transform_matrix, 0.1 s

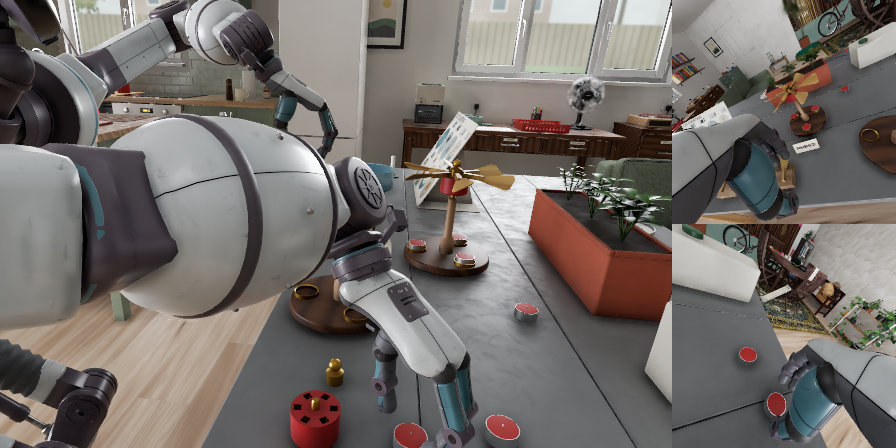R 729 -387 44, 0 0 -100, 53 -84 0, 52, tips 22 21 154, 34 94 155, 9 94 155. L 640 198 234, 0 0 -100, -100 -8 0, 52, tips 21 -21 153, 34 -94 155, 9 -94 155. Base. Camera 587 -752 406, 13 93 -34, 99 -12 3
right matrix: 0.845 0.535 -0.002 0.729 0.535 -0.845 0.000 -0.387 -0.001 -0.001 -1.000 0.044; gripper: 0.052; thumb: 0.022 0.021 0.154; index: 0.034 0.094 0.155; middle: 0.009 0.094 0.155
left matrix: 0.081 -0.997 0.000 0.640 -0.997 -0.081 -0.002 0.198 0.002 0.000 -1.000 0.234; gripper: 0.052; thumb: 0.021 -0.021 0.153; index: 0.034 -0.094 0.155; middle: 0.009 -0.094 0.155
base: 0.000 0.000 0.000

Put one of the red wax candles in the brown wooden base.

right matrix: 0.845 0.535 -0.001 0.730 0.535 -0.845 0.001 -0.386 -0.001 -0.001 -1.000 0.028; gripper: 0.044; thumb: 0.022 0.026 0.154; index: 0.034 0.088 0.155; middle: 0.009 0.089 0.155
left matrix: 0.081 -0.997 -0.001 0.640 -0.997 -0.081 -0.002 0.198 0.002 0.001 -1.000 0.234; thumb: 0.021 -0.022 0.153
